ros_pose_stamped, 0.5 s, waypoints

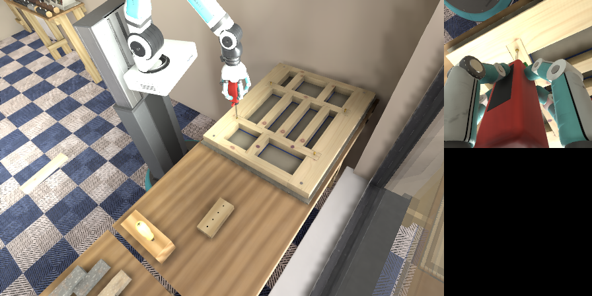R 437 6 198, 0 -1 -100, 99 -12 0, 40, tips 0 -30 147, 25 -8 146, 16 22 147, -16 22 146, -27 -9 146. Base. Camera 782 -794 900, -32 55 -77, 92 37 -11
pose: {position: {x: 0.4374, y: 0.0063, z: 0.1984}, orientation: {x: 0.749, y: 0.663, z: -0.004, w: 0.004}}
gripper: {position: 0.0396}
thumb: {thumb_x: 0.0000, thumb_y: -0.0295, thumb_z: 0.1465}
index: {index_x: 0.0246, index_y: -0.0083, index_z: 0.1457}
middle: {middle_x: 0.0161, middle_y: 0.0216, middle_z: 0.1466}
ring: {ring_x: -0.0158, ring_y: 0.0219, ring_z: 0.1458}
little: {little_x: -0.0268, little_y: -0.0090, little_z: 0.1460}
base: {forward: 0.0000, left: 0.0000, turn_left: 0.000}

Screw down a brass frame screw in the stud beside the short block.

pose: {position: {x: 0.4367, y: 0.0063, z: 0.1937}, orientation: {x: 0.749, y: 0.662, z: -0.005, w: 0.004}}
gripper: {position: 0.0244}
thumb: {thumb_x: 0.0000, thumb_y: -0.0030, thumb_z: 0.1320}
index: {index_x: -0.0074, index_y: -0.0013, index_z: 0.1257}
middle: {middle_x: 0.0091, middle_y: -0.0054, middle_z: 0.1336}
ring: {ring_x: -0.0098, ring_y: -0.0041, ring_z: 0.1328}
little: {little_x: 0.0062, little_y: -0.0020, little_z: 0.1260}
